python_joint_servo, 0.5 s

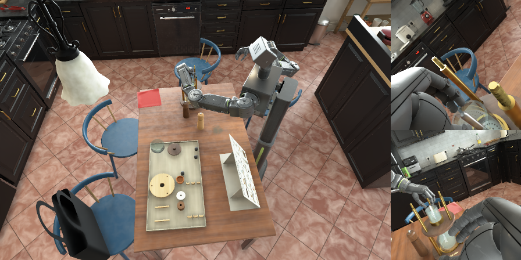R joints -49 43 67 130 120 -67 21, 301 -343 393, 8 86 -50, 100 -9 0, 27, tips 13 20 105, 18 59 106, 3 59 106, -11 60 102, -23 61 92. L joints 78 8 -78 59 100 -56 -33, 590 -99 293, -4 -13 -99, -24 96 -12, 23, tips 12 -22 105, 20 -57 105, 6 -57 106, -8 -33 56, -18 -33 50. Torso joints 812. Base. Camera -83 1112 1516, 27 -52 -81, -89 -46 0
right.servo_j([-0.854, 0.742, 1.163, 2.266, 2.091, -1.168, 0.373])
right.gripper.move(0.027)
right.move_thumb(0.013, 0.020, 0.105)
right.move_index(0.018, 0.059, 0.106)
right.move_middle(0.003, 0.059, 0.106)
right.move_ring(-0.011, 0.060, 0.102)
right.move_little(-0.023, 0.061, 0.092)
left.servo_j([1.355, 0.139, -1.359, 1.027, 1.746, -0.970, -0.577])
left.gripper.move(0.023)
left.move_thumb(0.012, -0.022, 0.105)
left.move_index(0.020, -0.057, 0.105)
left.move_middle(0.006, -0.057, 0.106)
left.move_ring(-0.008, -0.033, 0.056)
left.move_little(-0.018, -0.033, 0.050)
torso.move(0.812)
base.move(0.000, 0.000, 0.000)

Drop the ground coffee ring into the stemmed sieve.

right.servo_j([-0.854, 0.742, 1.163, 2.268, 2.090, -1.167, 0.374])
right.move_ring(-0.011, 0.059, 0.102)
left.servo_j([1.503, 0.255, -1.350, 1.234, 1.691, -1.009, -0.250])
left.gripper.move(0.060)
left.move_thumb(0.012, -0.003, 0.105)
left.move_index(0.020, -0.075, 0.105)
left.move_middle(0.006, -0.075, 0.106)
left.move_ring(-0.008, -0.033, 0.055)
